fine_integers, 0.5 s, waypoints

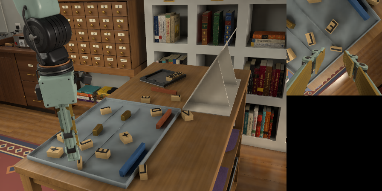R 79 -616 76, 2 -1 -100, -79 -61 -1, 58. Camera -442 -1117 533, 82 40 -41, 42 -91 -6
7891,-61557,7609,-28165,13834,-336,5824

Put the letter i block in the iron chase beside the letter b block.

7406,-61724,7009,-28176,13892,27,5824
